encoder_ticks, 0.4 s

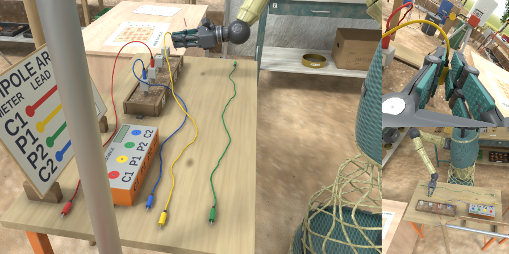R joints 135 24 27 120 4 57 131, 854 -126 172, 97 14 -18, 17 -96 21, 12. Torso joints 519. Camera 436 1025 606, 25 -79 -56, -95 -30 0
3588,2324,2351,3414,2090,2694,3534,12,519

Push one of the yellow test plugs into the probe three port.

3470,2334,2434,3333,1990,2792,3648,0,520
